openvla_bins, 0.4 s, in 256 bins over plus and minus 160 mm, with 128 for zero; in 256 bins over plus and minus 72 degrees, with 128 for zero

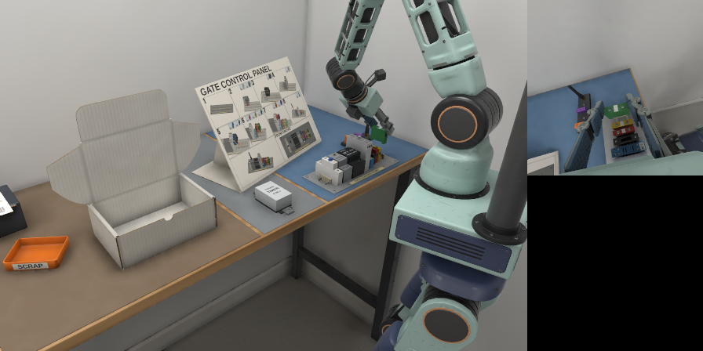R 351 -150 1305, 55 39 74, 64 38 -67, 48. Base. Camera 617, 0 -87 -49

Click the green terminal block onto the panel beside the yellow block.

128 143 137 128 128 128 71 128 128 128
